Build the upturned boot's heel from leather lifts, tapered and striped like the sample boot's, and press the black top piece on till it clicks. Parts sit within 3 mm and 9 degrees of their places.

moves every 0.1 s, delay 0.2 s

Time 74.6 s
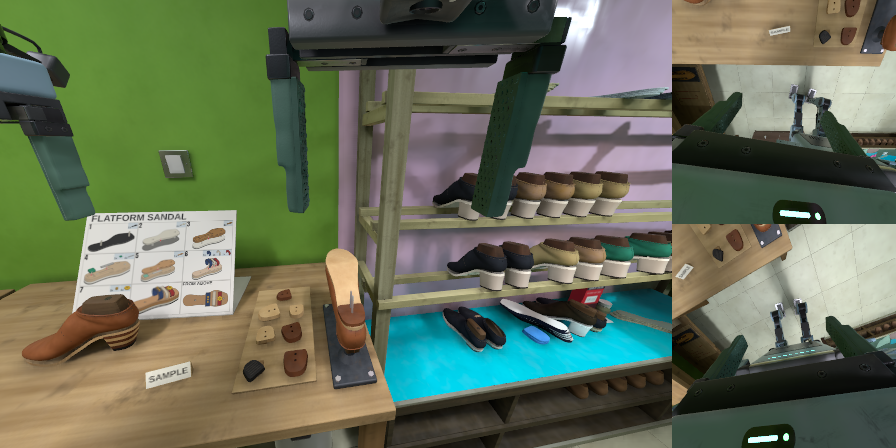C520 R510510286500600500600500493110e574492265 L423517301500600499600499494110e385492242 E504520

hold
B501499500
B503496500
B507491501
B510487501
B513483501
B517479501
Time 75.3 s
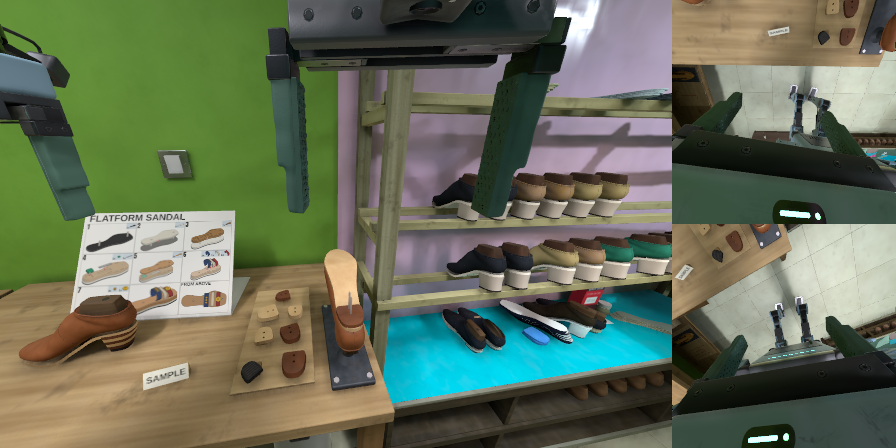C520 R510510286500600501600500493110e575492266 L423517301501600500600499494110e386492243 E504520

B520476501
B522473501
B523470502
B525467502
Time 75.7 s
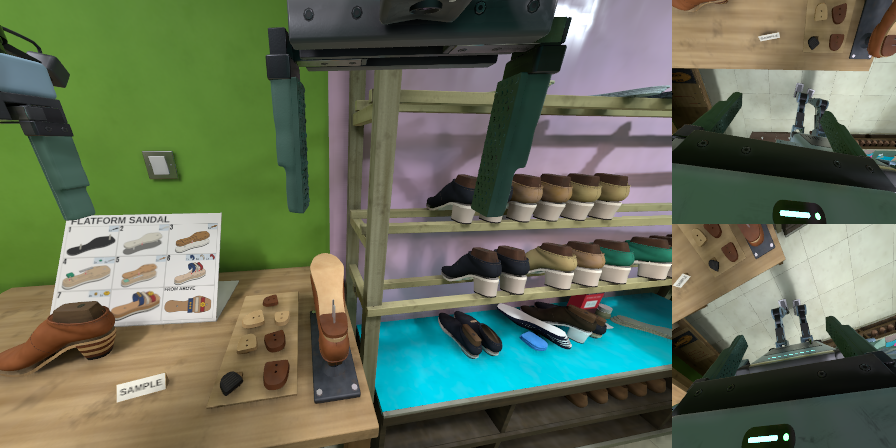C520 R510510286500600500600500493110e576492267 L423517301501600500600499494110e387492243 E504520

B527465502
B529464502
B530463502
B530462502
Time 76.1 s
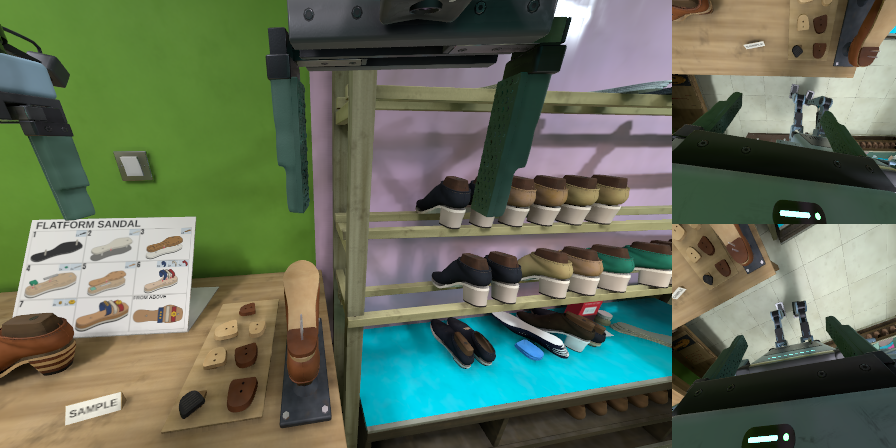C520 R510510286500600500600500493110e576492267 L423517301501600500600499494110e387492243 E504520

B529462502
B529463502
B528464502
B527466502
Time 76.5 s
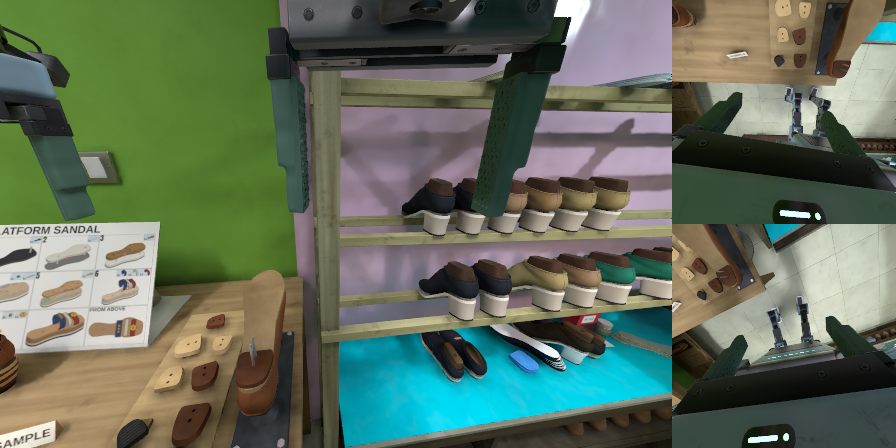C520 R510510286500600500600500493110e576492267 L423517301500600499600500494110e387492243 E504520

B526468502
B524470502
B521472501
B519476501
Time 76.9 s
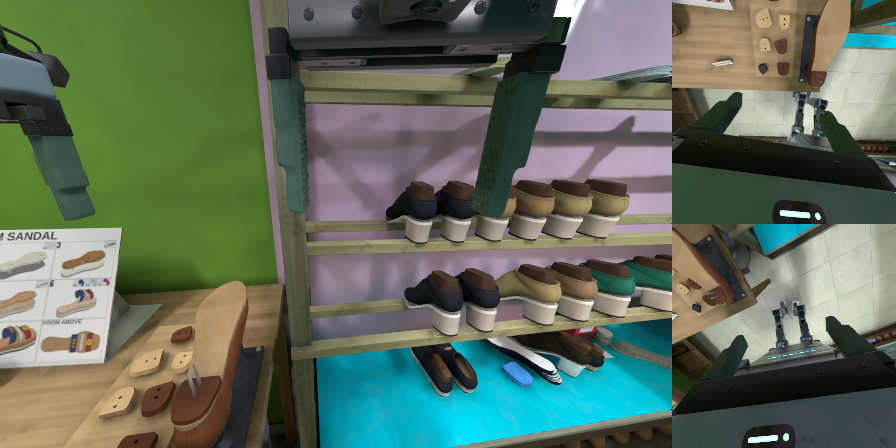C520 R510510286500600500600500493110e576492266 L423517301500600499600500494110e387492243 E504520

B517479501
B514483501
B510487501
B507491501
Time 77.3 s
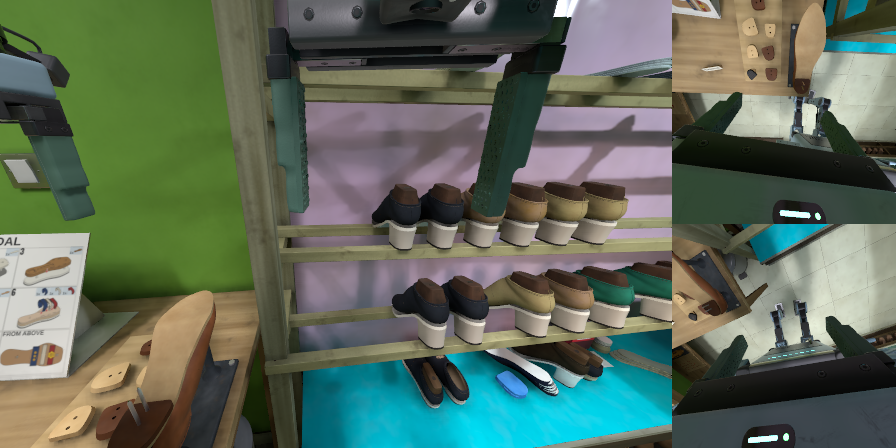C520 R510510286500600500600500493110e574492265 L423517301500600499600500494110e385492241 E504520

B503495500
hold
hold
hold
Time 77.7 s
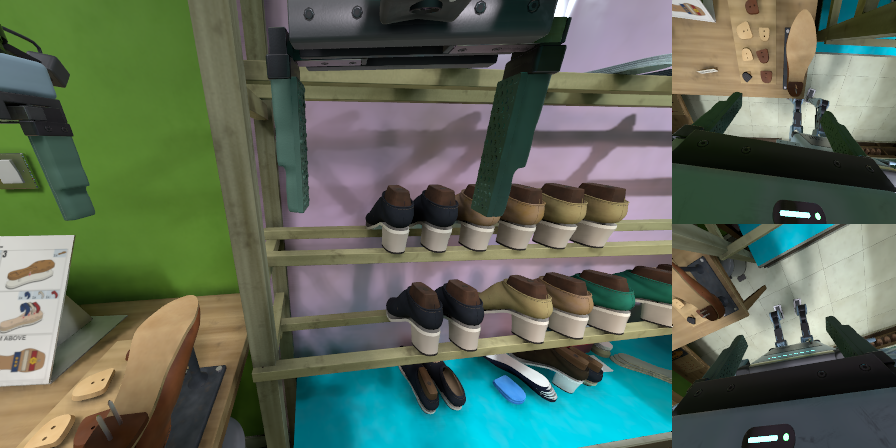C520 R510510286500600500600500493110e574492265 L423517301500600499600500494110e385492241 E504520

hold
hold
hold
hold
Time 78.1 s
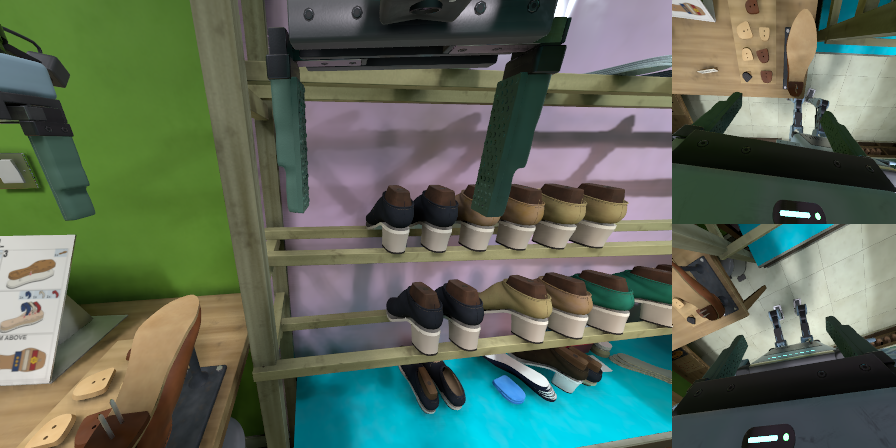C520 R510510286500600500600500493110e574492265 L423517301500600499600500494110e385492242 E504520

E501500
E507503
E514506
E515507
hold
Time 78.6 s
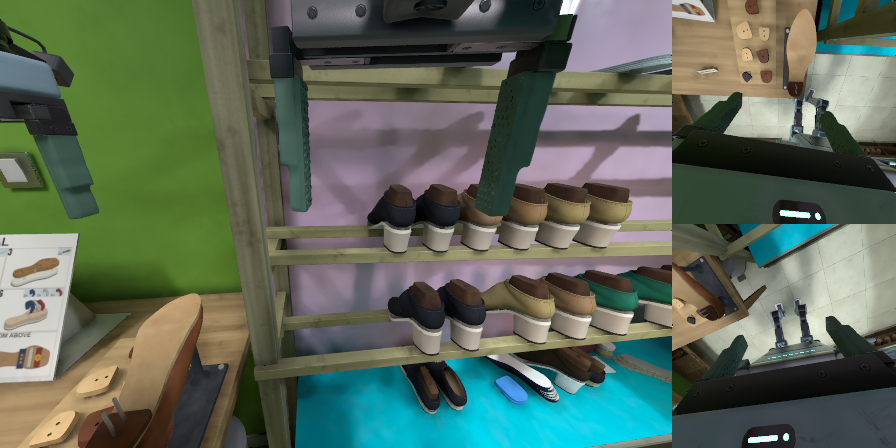C521 R512510286500600500600500491110e575492263 L425516303500600499600500492110e386492244 E505521

hold
hold
hold
hold
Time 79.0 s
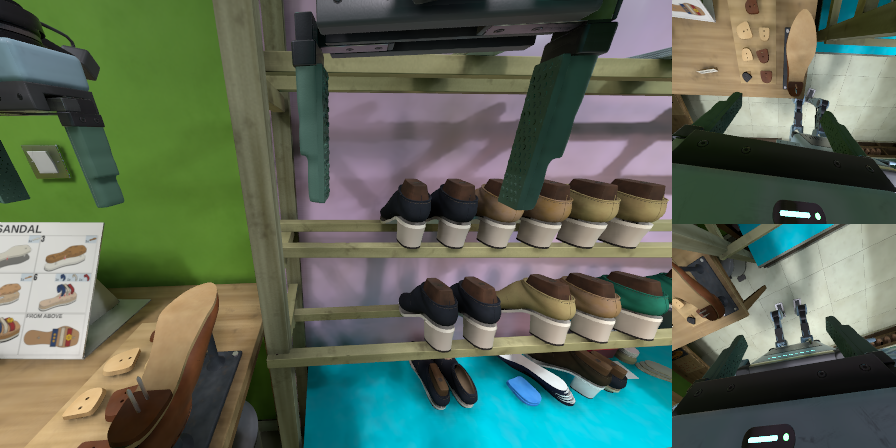C522 R514509285500600500599500487110e576491261 L428516305500600499599500488110e386492249 E507522

hold
R501501500 L499500501500500500460
R507503499 L493500505500500500460
R516507498 L484502511501501501462
R529512497 L472507520501505501500
R541517495 L461514527500510500500
R547519495e547516492 L456525530500516500500
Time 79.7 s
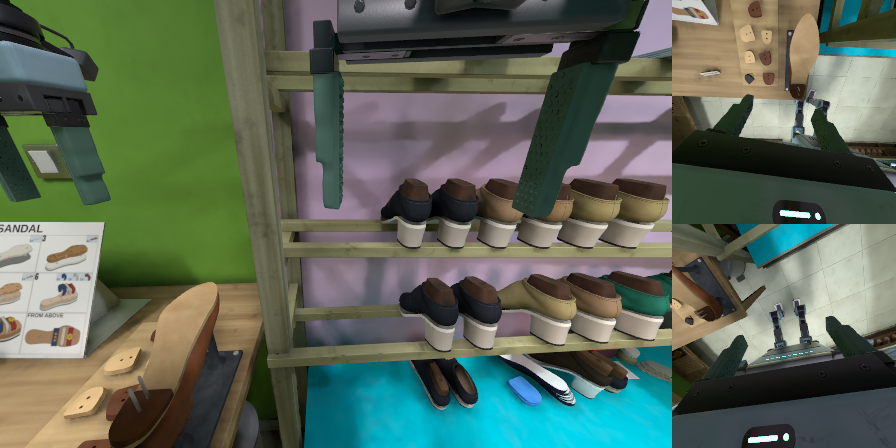C522 R519512285500600501599500487110e584494261 L423517309500600500599500487067e385494250 E507522

R547520495e546517488 L457536529500521500500e486519507
R547520494e543519487 L463546525500523501500
R548520494e542522485 L470552520500524501500
R548520494e540523483 L476557516500524501500
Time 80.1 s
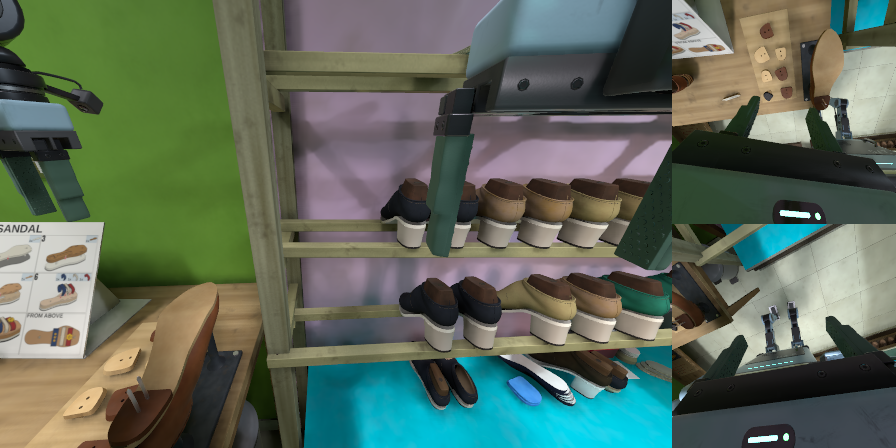C522 R539520282500600500599500487110e605502256 L404529321501600500592499462065e378503254 E507522

R547520494e538524480 L481560513500524500500
R547520494e535523477 L485562510501524500500
R548520494e533521472 L489563508501524500500
R547519494e530519468 L492563506500524500500
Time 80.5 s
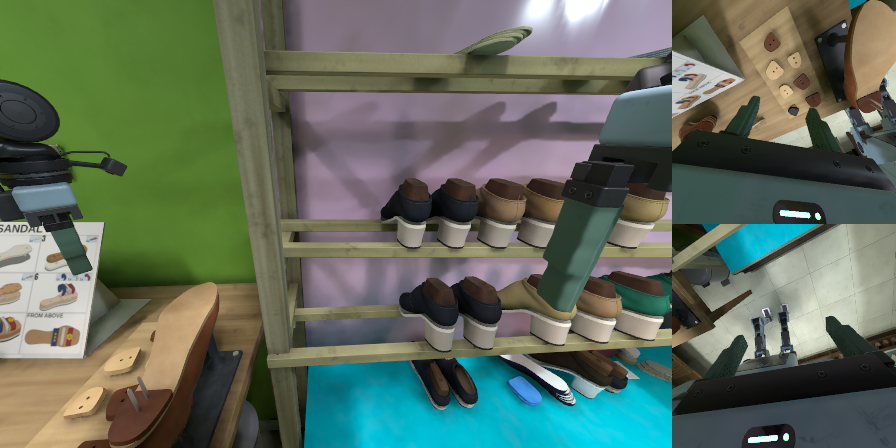C522 R560529280499600500599501487110e622512248 L394555327500600500573500431065e371516256 E507522

R544518495e525517468 L494564504500522501500
R533514496e517513476 L496561503500517500500
R520508498e510507485 L497555502500512500500
R509504499 L498541501500506500500
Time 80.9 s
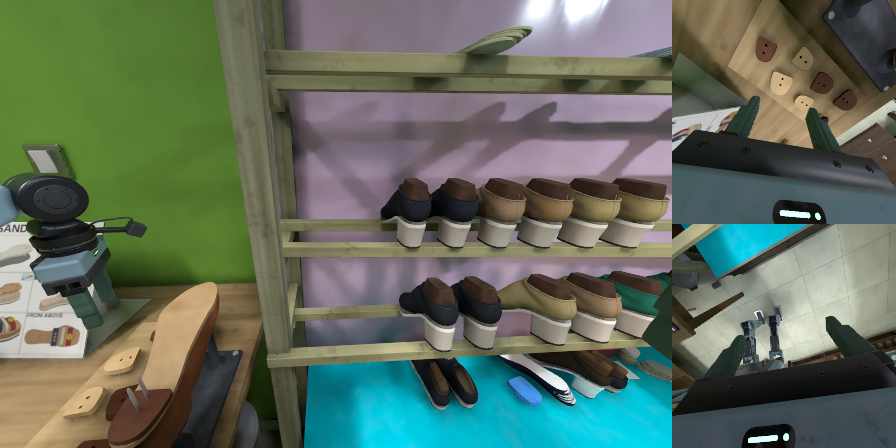C522 R579538277499600500599501487110e633520235 L391583330500600500545500411065e367526257 E507522

L500526501501502500500
L500512500
R500500500
hold
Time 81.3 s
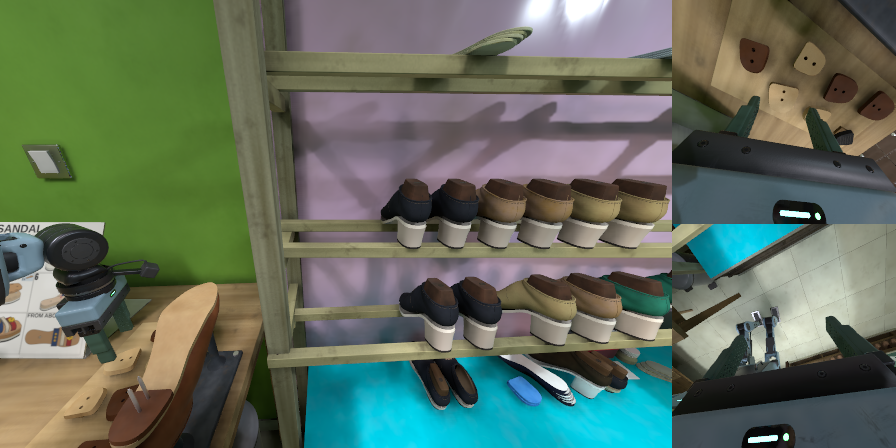C522 R583540277500600500599500488110e634521233 L390599330500600500537500407065e366530258 E507522

hold
E502501
E517507
E546520
E581535
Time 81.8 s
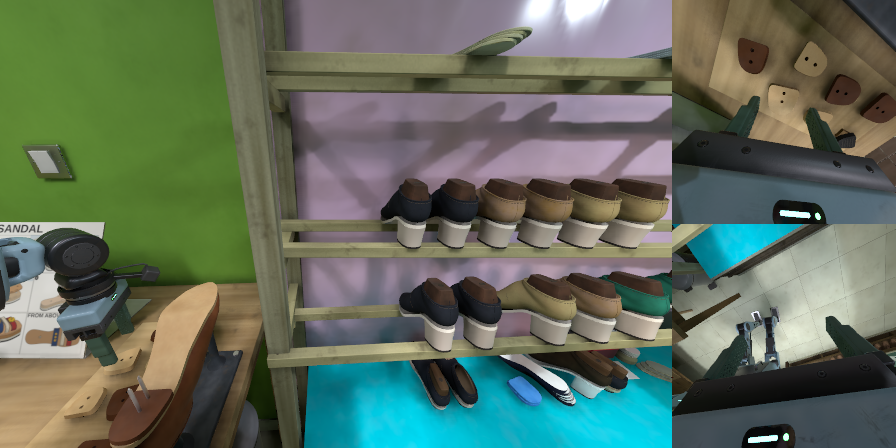C522 R583540277500600500599500487110e634521232 L391599331500600500537500407065e366530259 E508522

E609548
E625555
E624554
E606546
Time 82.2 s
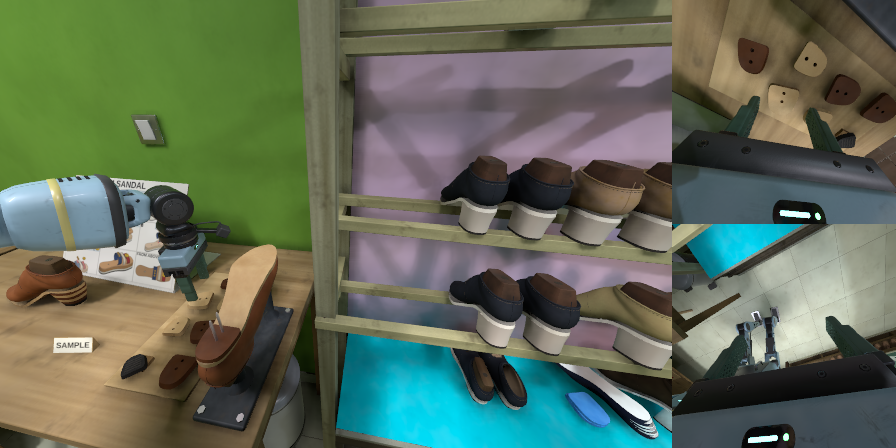C531 R596536246500600500589500454110e629517188 L433595363500600500504500400065e385527304 E528530

E574532
hold
hold
hold
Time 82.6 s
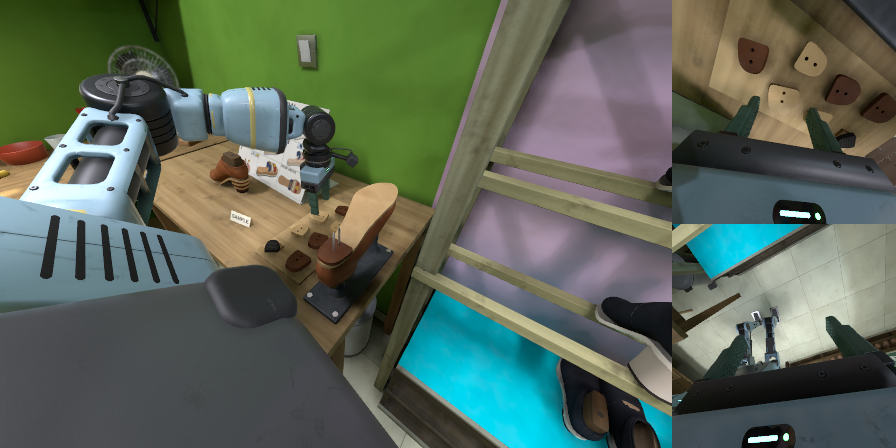C541 R595532207500600500561500421110e600513139 L496591381500600500461500408065e429523347 E553541

hold
hold
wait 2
L501506500
L502512500
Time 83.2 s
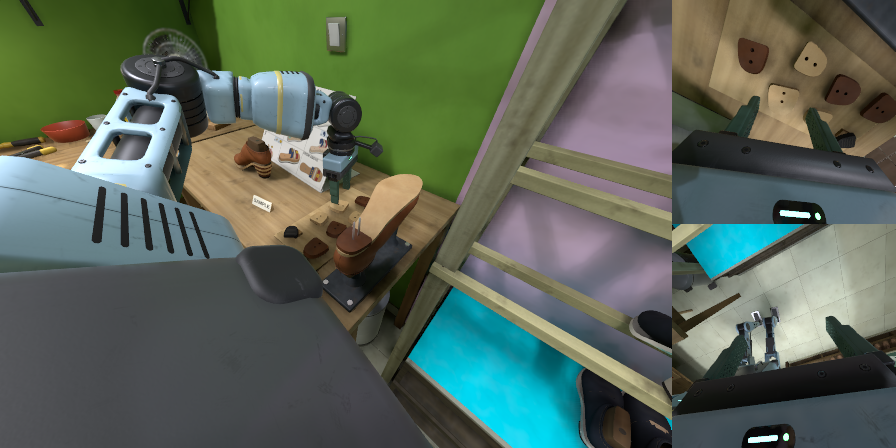C542 R594531204500600500559500419110e597513136 L502591381500600500458500409065e433522350 E555542

L503517500499499500500
L503518500
L501517500
L500513500
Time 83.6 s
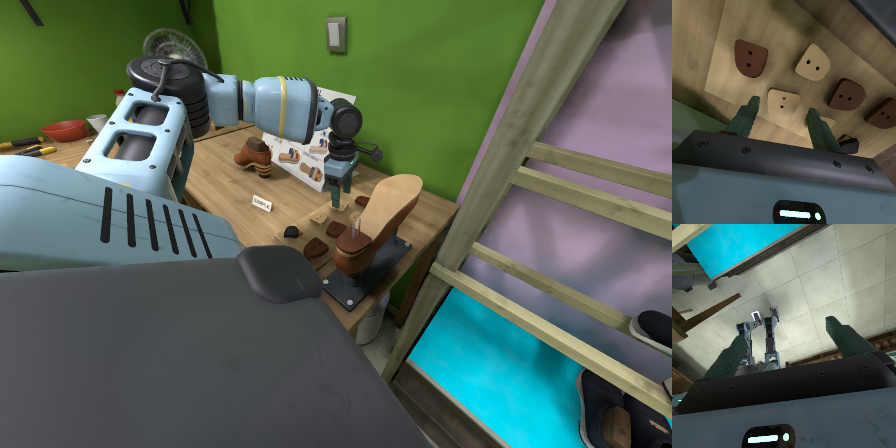C542 R594531204500600500559500419110e597513136 L503597381500600500459500409065e435523350 E555542

L500508500
L500505500
hold
hold
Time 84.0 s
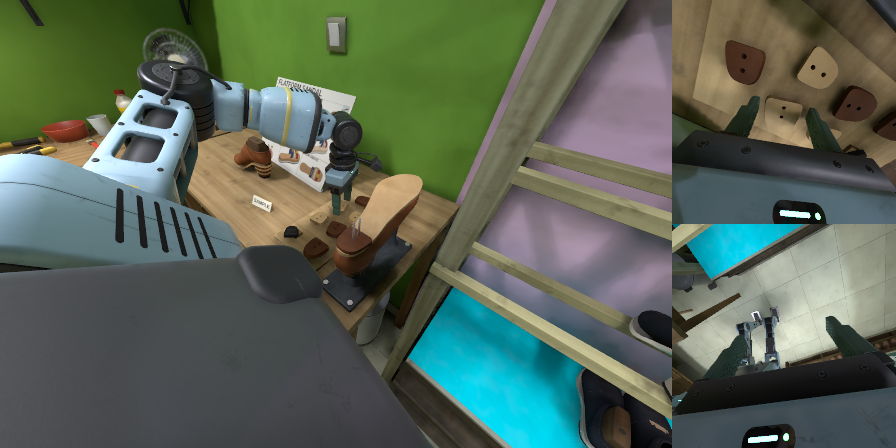C542 R594531204500600500559500419110e597513136 L503602381500600500459500409065e436524351 E555542

L500500501500500500474
hold
L500500500
hold
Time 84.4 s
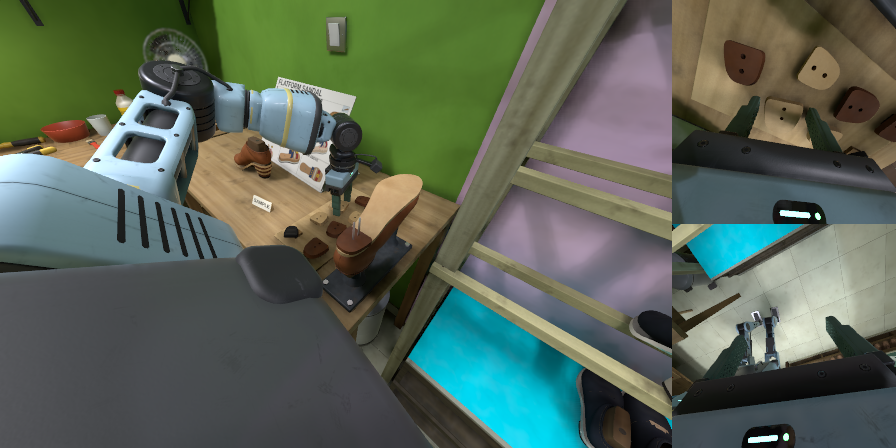C542 R594531204500600500559500419110e597513136 L503602381500600500459500409051e436524351 E555542

hold
hold
L500491500
L500480500501499500500
L500463500501495500500
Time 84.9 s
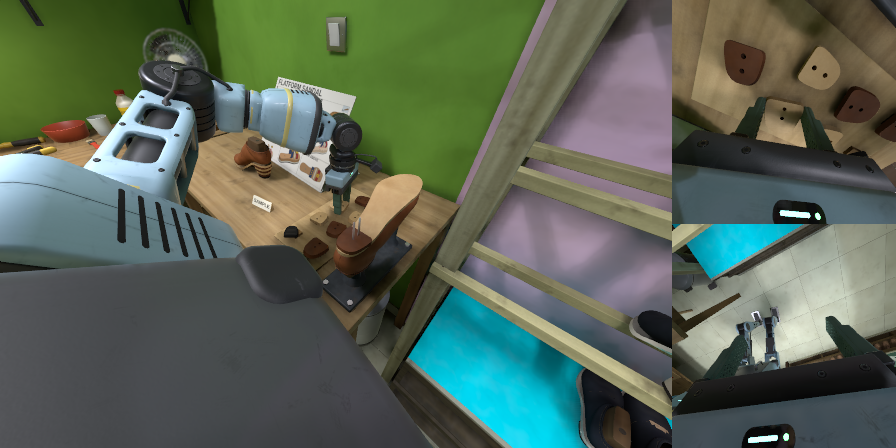C542 R594531204500600500559500419110e597513136 L503602381500600500459500409050e435524351 E555542

L500448499500489500500
L500439498499479500500
L501437496500471500500
L504442486500468500500
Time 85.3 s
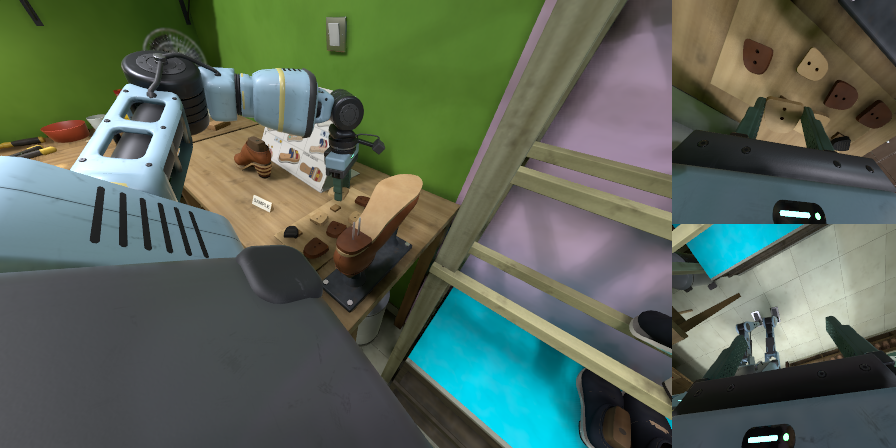C542 R594531204500600500559500419110e597513136 L503583381500600500470500404050e433518348 E555542

L507451473500468500500
L511468457499467500500
L515484444499466500500e502484493
L517495438499465500500e506484493
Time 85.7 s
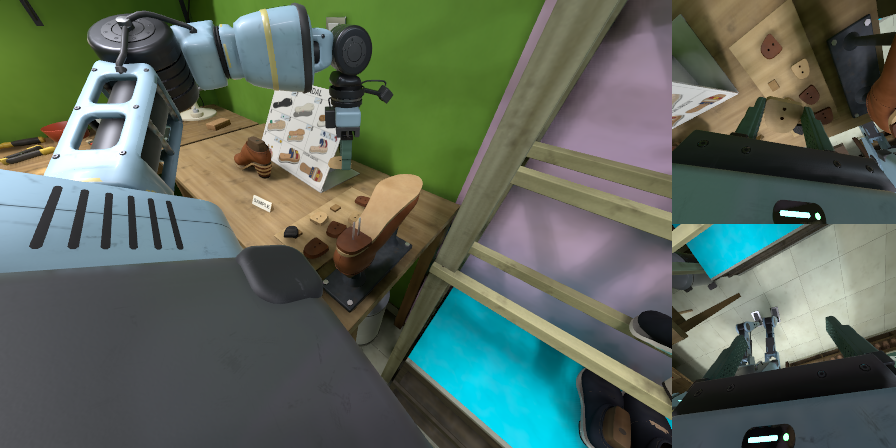C542 R594531204500600500559500419110e597513136 L505560372501600501518501402050e433508344 E555542

L518500437499466500500e510480491
L517501439499472500500e513478490
L515501444499480499500
L511501459499489499500
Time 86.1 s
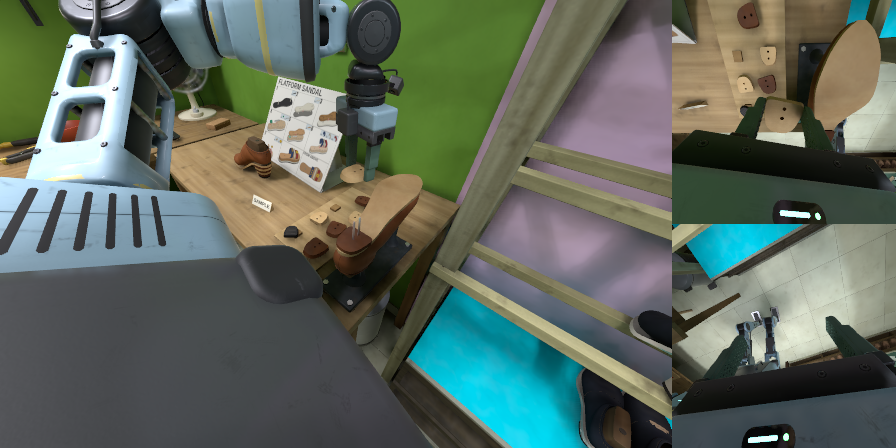C542 R594531204500600500559500419110e597513136 L514557343499600501567501426050e437499341 E555542

L507501474499496500500
L504501488499499500500
hold
hold
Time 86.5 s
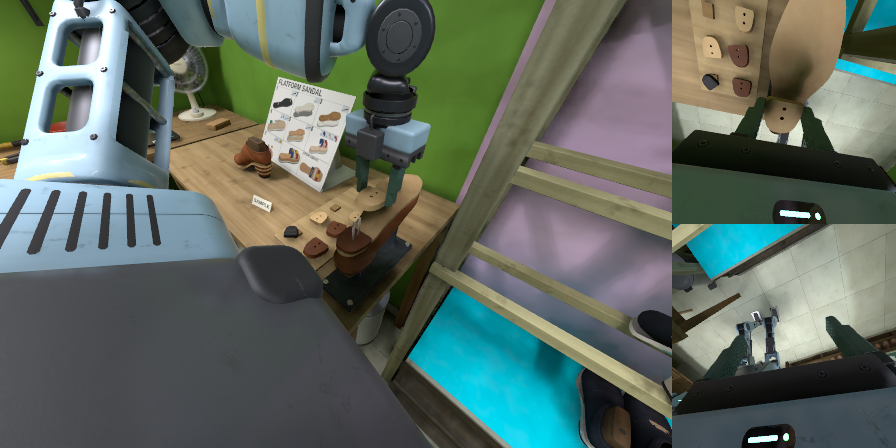C542 R594531204500600500559500419110e597513136 L517557330499600500574501433050e442494338 E555542

L500500500
L499500498
L493500492
L487500486
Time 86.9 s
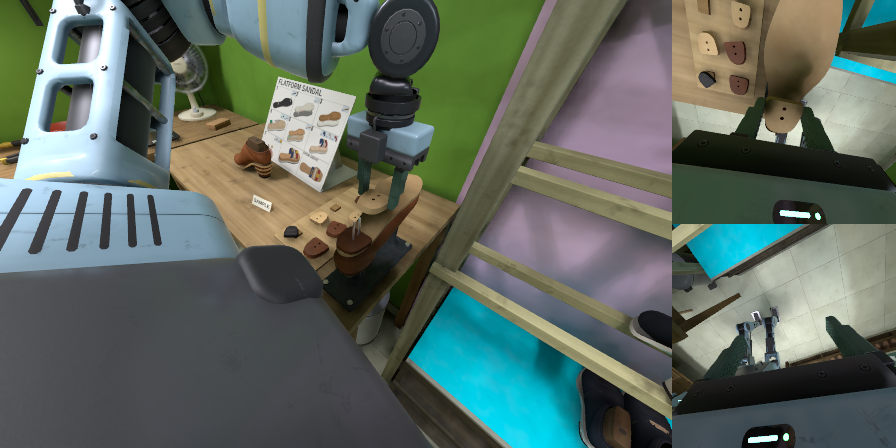C542 R594531204500600500559500419110e597513136 L517557330500600500574500433050e441494338 E555542

L483501482
L482502481500501500500
L487503487
L494503493
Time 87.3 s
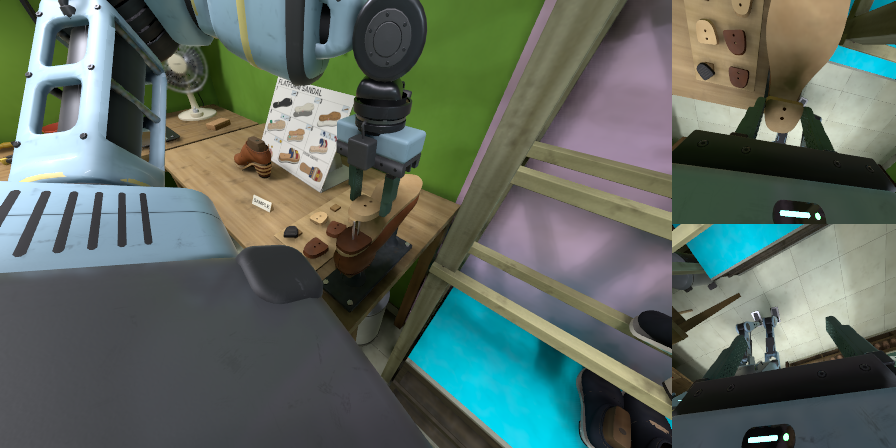C542 R594531204500600500559500419110e597513136 L512558323500600500574500433050e436495337 E555542

L498503497
L500504499
L500505501
L500506501
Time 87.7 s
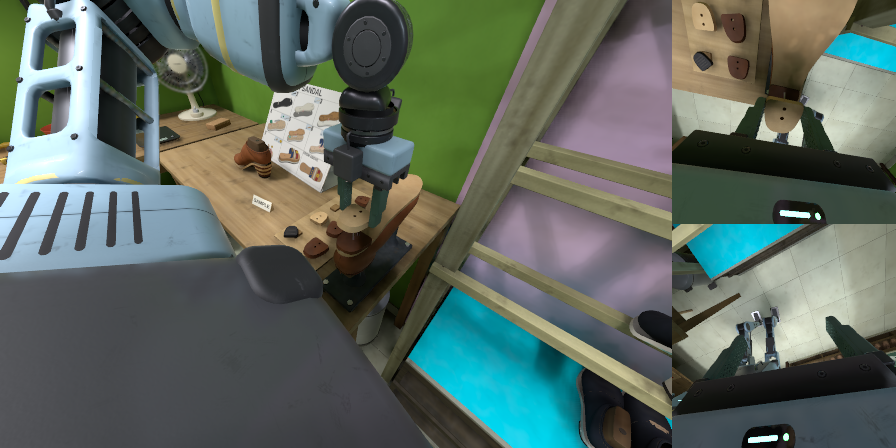C542 R594531204500600500559500419110e597513136 L509559320500600500573500432050e435495337 E555542

hold
hold
hold
L500508500
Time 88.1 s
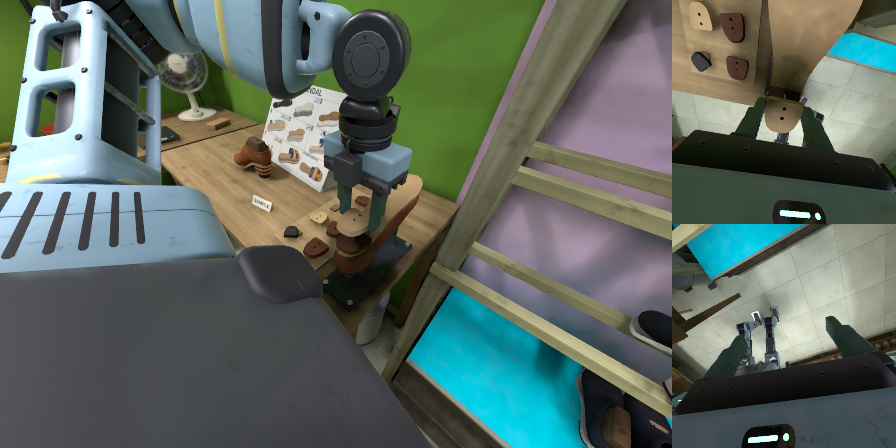C542 R594531204500600500559500419110e597513136 L509561321500600500574500432050e435496338 E555542

L500516500
L500519500
L500517500
L500512500
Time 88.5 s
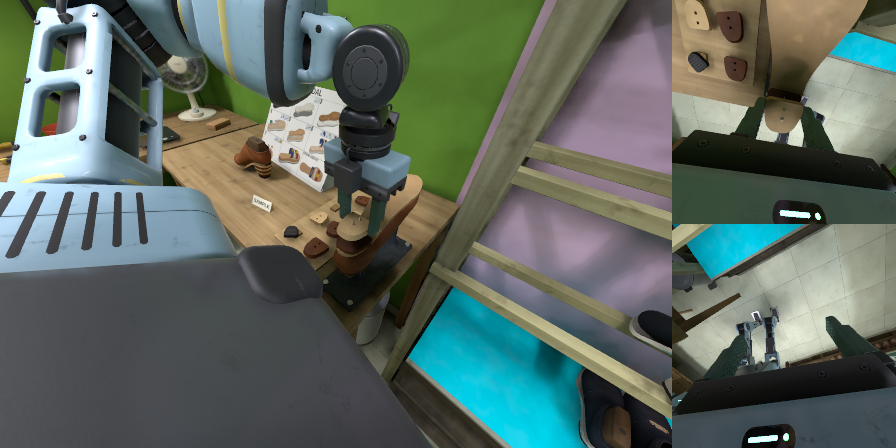C542 R594531204500600500559500419110e597513136 L509565321500600500573500432050e436497339 E555542

L500507500500500500510
L500502500500500500509
hold
hold
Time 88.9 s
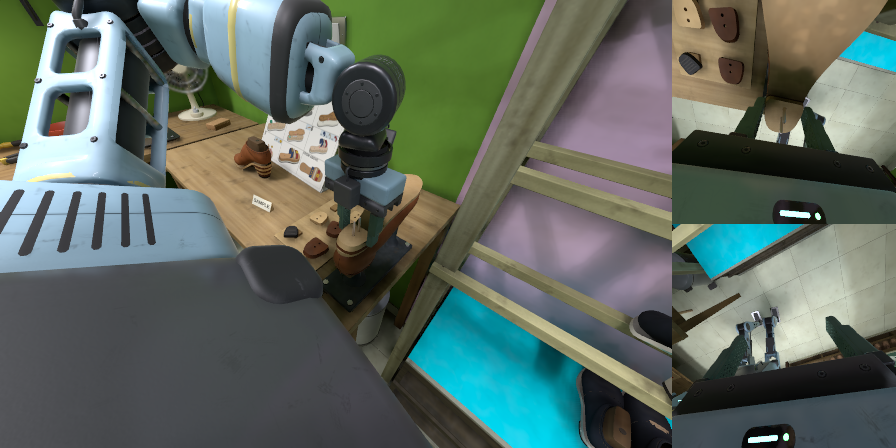C542 R594531204500600500559500419110e597513136 L509570321500600500574500432060e437498339 E555542

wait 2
L500491500
L499481501e495499498
L498474504500502500500e492499498
L497472510500506500504e490501498
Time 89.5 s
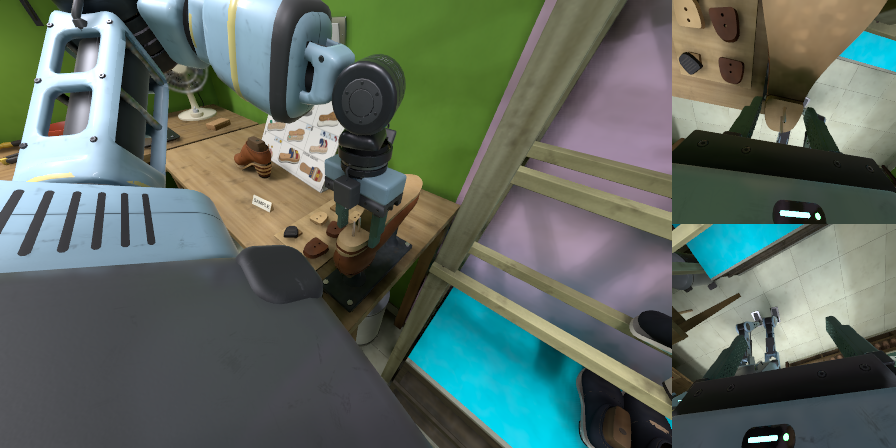C542 R594531204500600500559500419110e597513136 L509566321500600500574500432059e435497339 E555542

L493481527500518500500
L488493544500531500500
L486506552500538500500e482535514
L486516551501541501500e485538514
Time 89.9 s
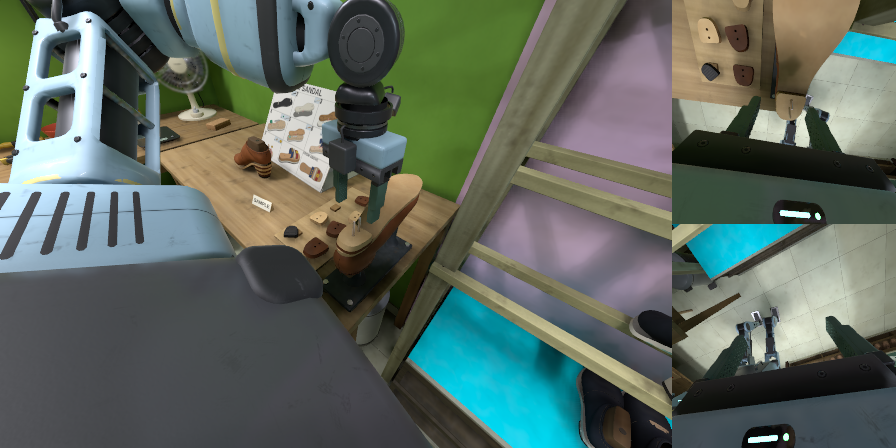C542 R594531204500600500559500419110e597513136 L506557329500600500559500419063e429503341 E555542

L487529545501543501500
L489542538501545501500
L492552528501543500500
L496555518501538500500
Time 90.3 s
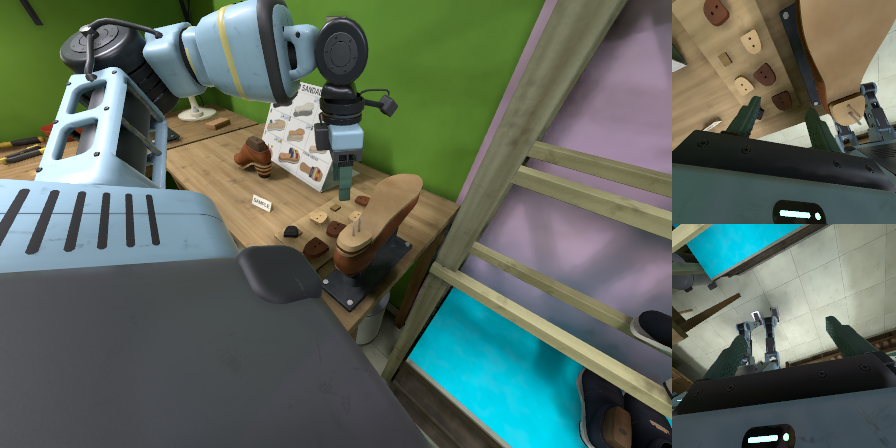C542 R594531204500600500559500419110e597513136 L500566349500600499500499400063e423518345 E555542

L498546509501525500500
L499531503501511500500
L500515500
L500505500
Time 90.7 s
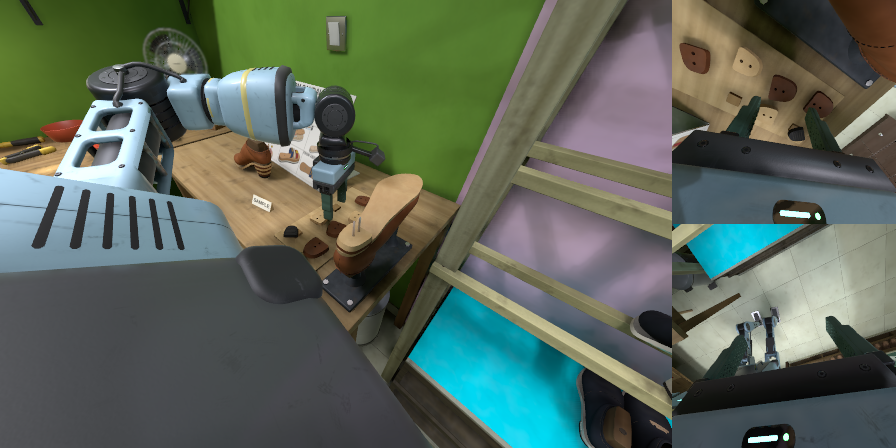C542 R594531204500600500559500419110e597512136 L498587356500600500455500411063e422526347 E555542

hold
hold
L500506500
L500513500500501500500
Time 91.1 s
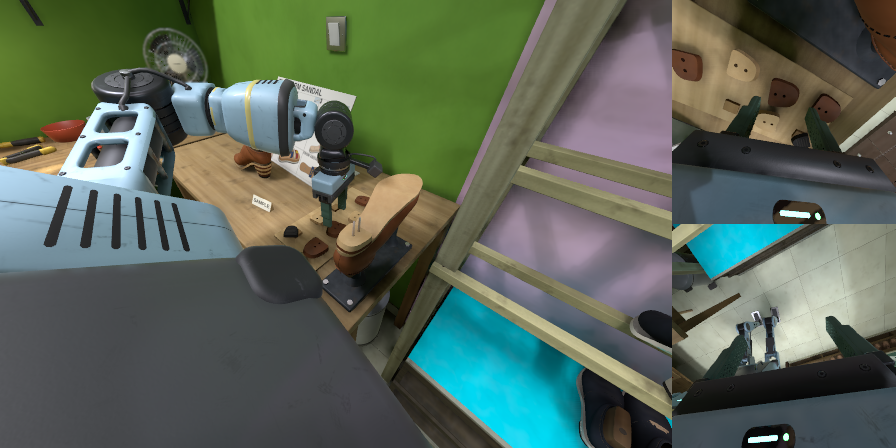C542 R594531204500600500559500419110e597512136 L498590356500600500454500411063e422526347 E555542

L500518500
L501520500500501500500
L500518500
L500514500
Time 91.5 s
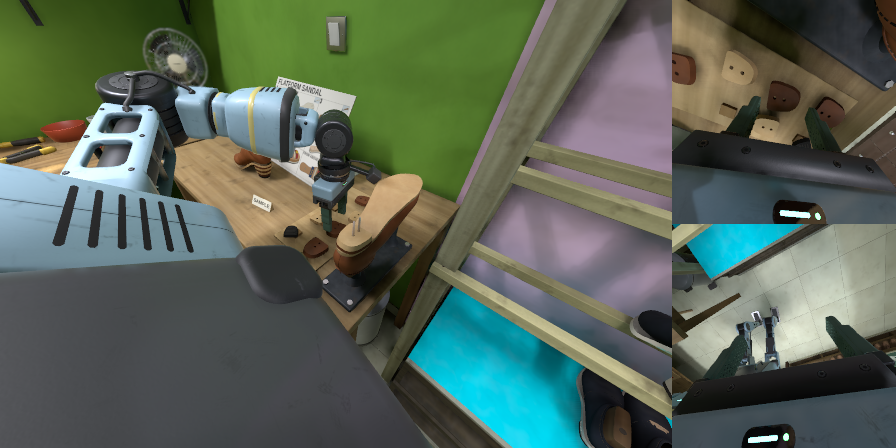C542 R594531204500600500559500419110e597512136 L498596356500600500453500412063e423527348 E555542

L500509500
L500505500
hold
hold
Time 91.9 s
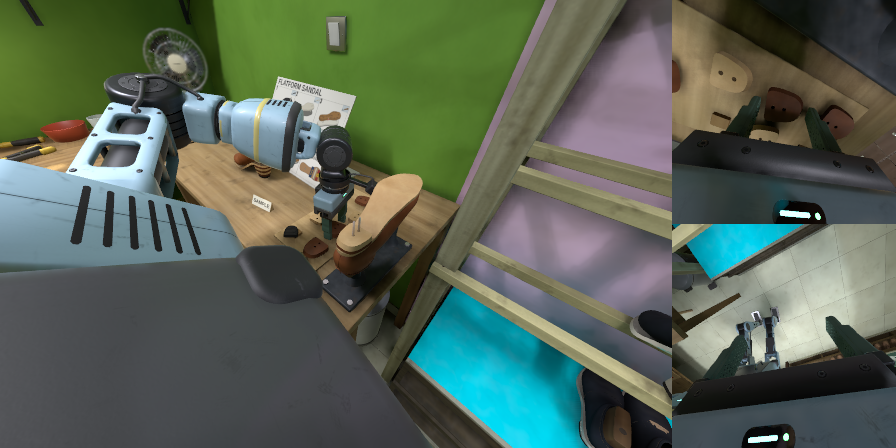C542 R594531204500600500559500419110e597512136 L498601356500600500453500412063e424527348 E555542

L500500500500500500474
hold
hold
hold
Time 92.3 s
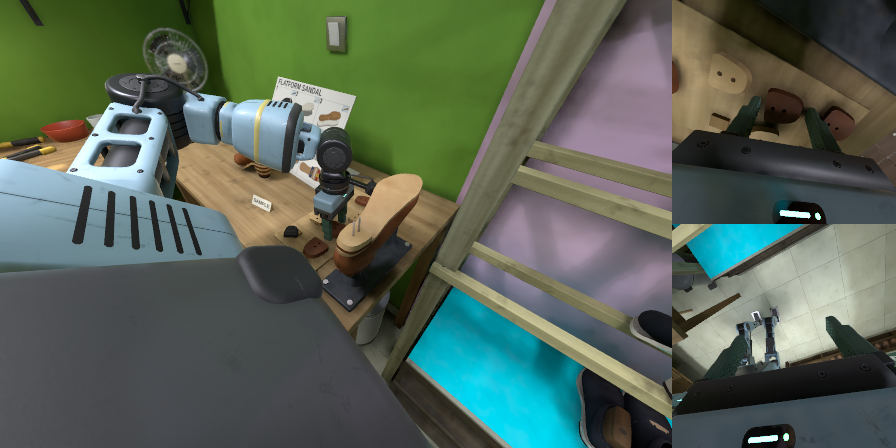C542 R594531204500600500559500419110e597512136 L498601356500600500453500412050e424527348 E555542

hold
hold
L500492500
L500482500
L500466500500501500500
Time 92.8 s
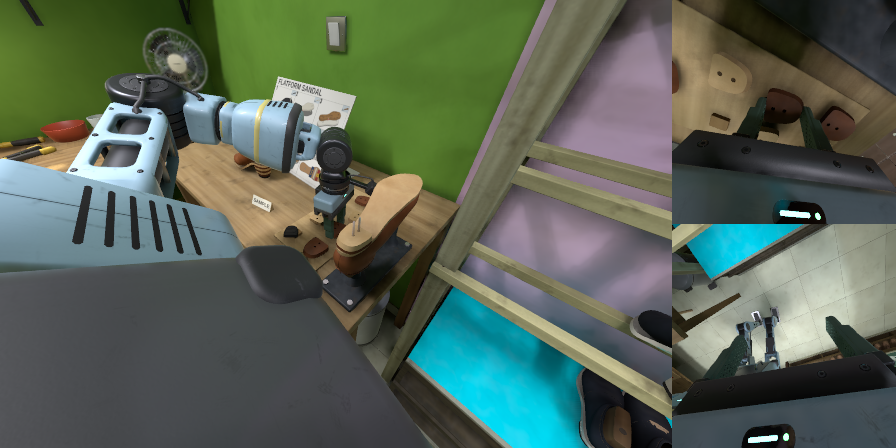C542 R594531204500600500559500419110e597512136 L498599356500600500453500412047e424527348 E555542

L500452500500502500500
L500443499500504500500e497488496
L501440498500506501500e502485497
L504443490500506501500e506478496
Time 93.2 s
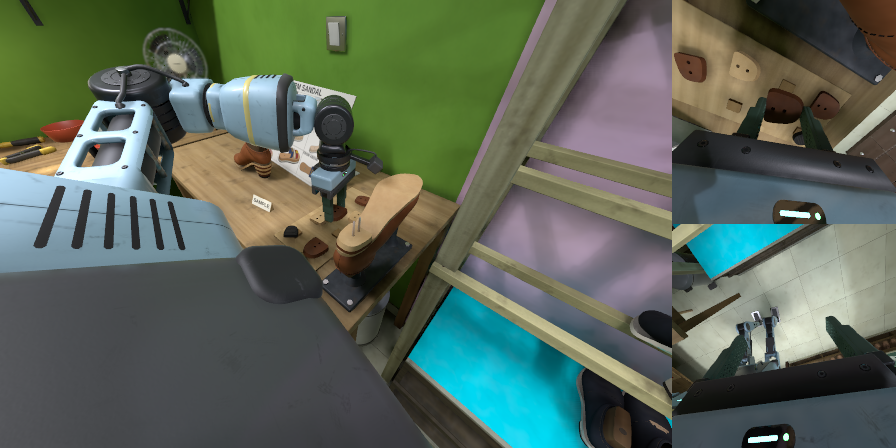C542 R594531204500600500559500419110e597513136 L498581356501600500450501413047e422524346 E555542

L507450479500506500500e508475495
L512464464500507500500e512475495
L517479451499507500500
L520491444499507500500
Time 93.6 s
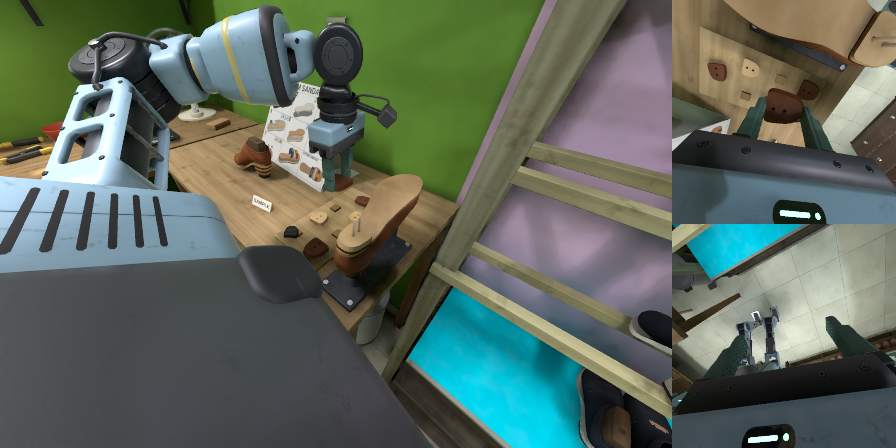C542 R594531204500600500559500419110e597513136 L502560347500600501442501419047e425514345 E555542

L520498442499506500500
L519501444499505500500
L518502449499504500500
L513502462
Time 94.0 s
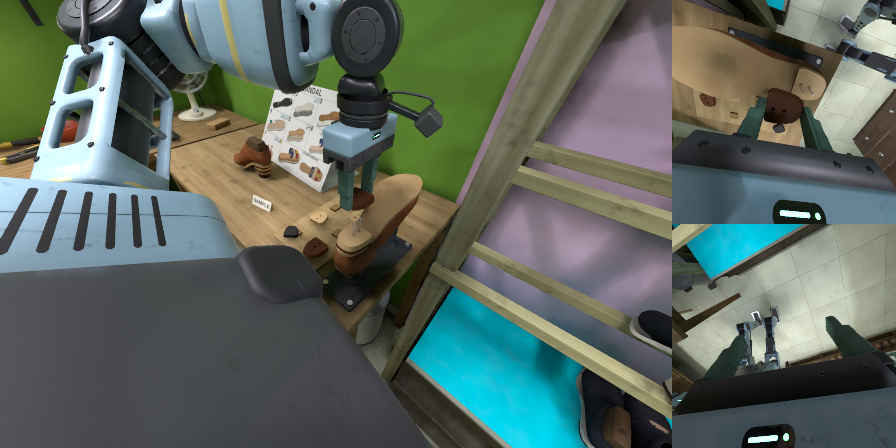C542 R594531204500600500559500419110e597513136 L510557323500600501434500425047e436501341 E555542

L509501476
L504501489
L501501497
hold
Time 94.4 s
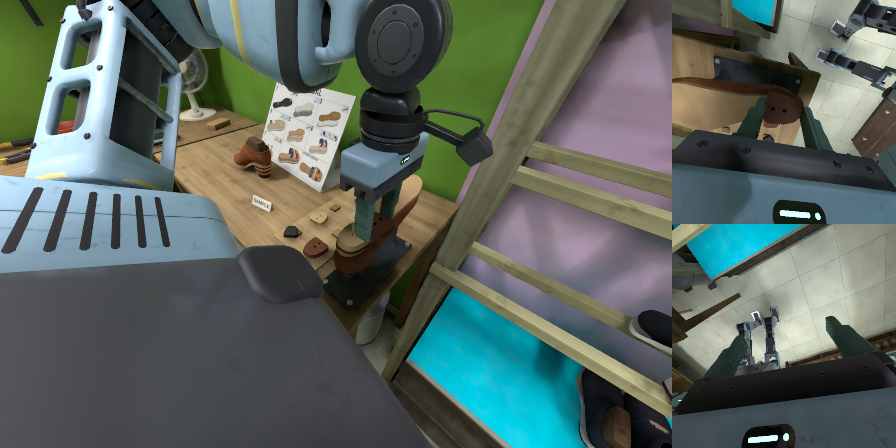C542 R594531204500600500559500419110e597513136 L514557312500600500433500426047e443495339 E555542

hold
L494500506500501500500
L488500512
L484500516500502500500
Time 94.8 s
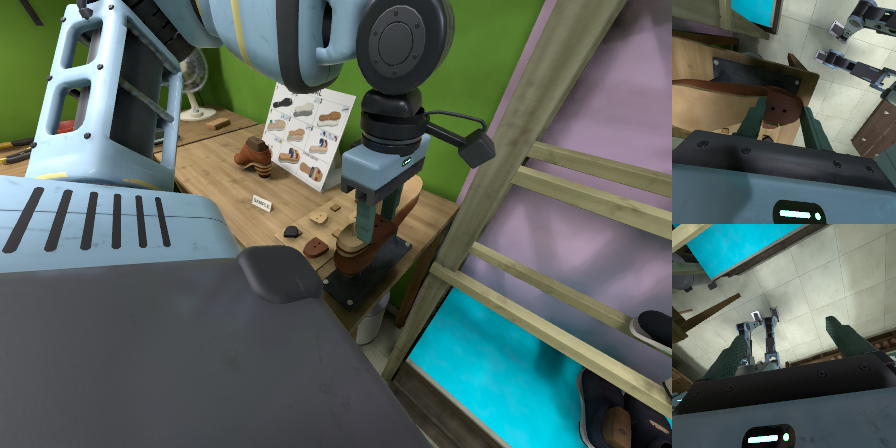C542 R594531204500600500559500419110e597513136 L514557312500600500433500426047e442496339 E555542

L484501515e481517507
L489503510501501500500
L495503506
L498503503
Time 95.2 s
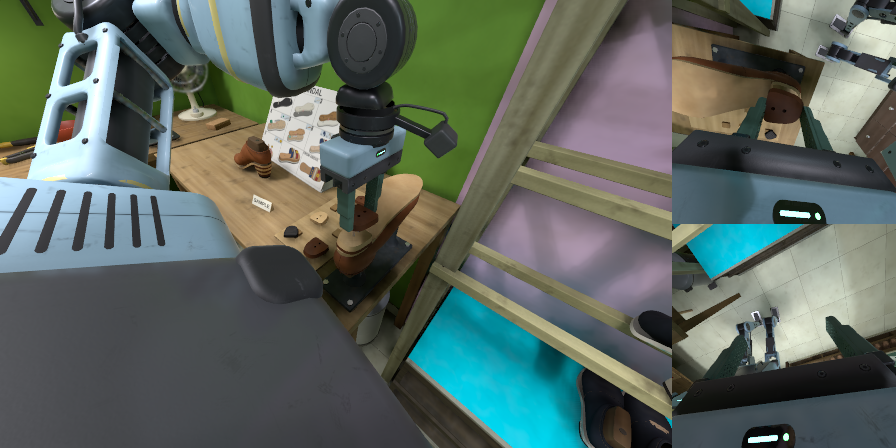C542 R594531204500600500559500419110e597513136 L507558318500600500431500428047e434502341 E555542

L500504500
L500505499
L500505500
L500504500
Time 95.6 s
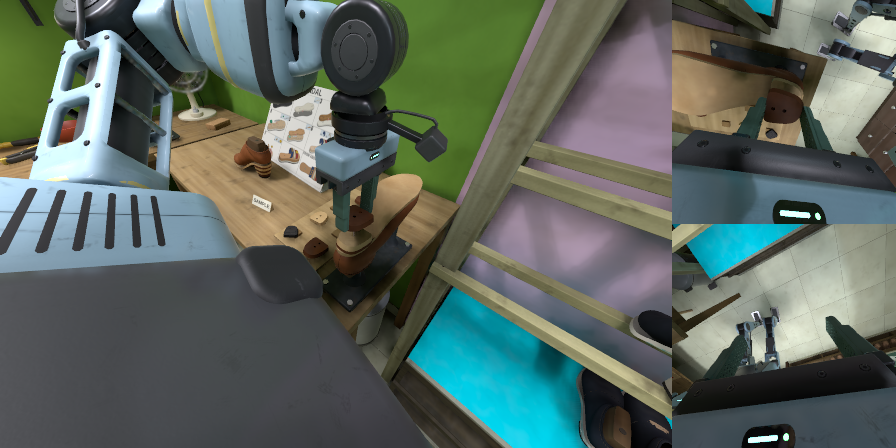C542 R594531204500600500559500419110e597513136 L507560319500600500431500428047e434503342 E555542

hold
L500500500
hold
L500501500
L500506500
L500511500
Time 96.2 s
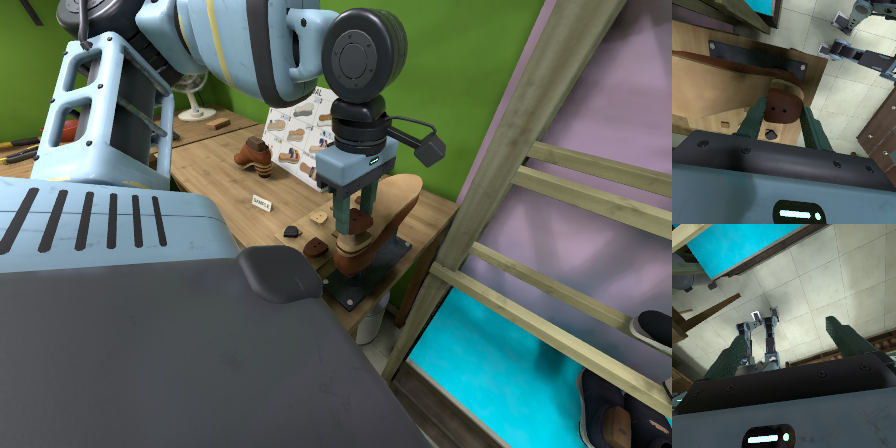C542 R594531204500600500559500419110e597513136 L507561319500600500431500428047e434503342 E555542

L500513500
L500513500
L500509500
L500505500500500500511
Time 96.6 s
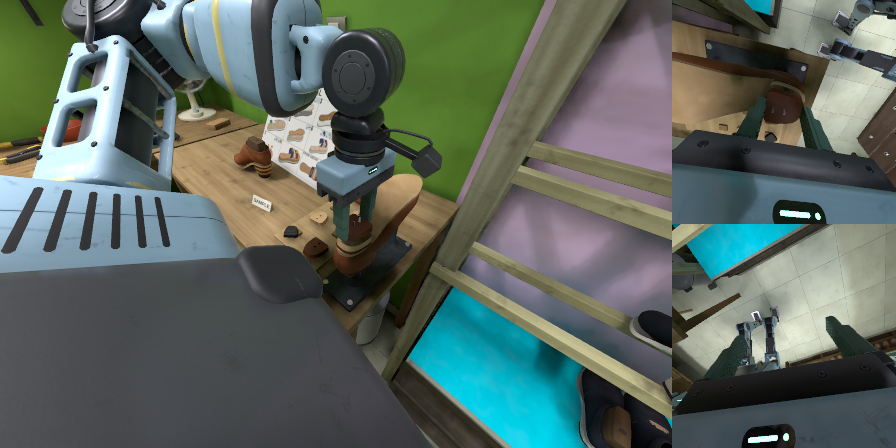C542 R594531204500600500559500419110e597513136 L507566319500600500431500428047e435504343 E555542

hold
hold
hold
hold
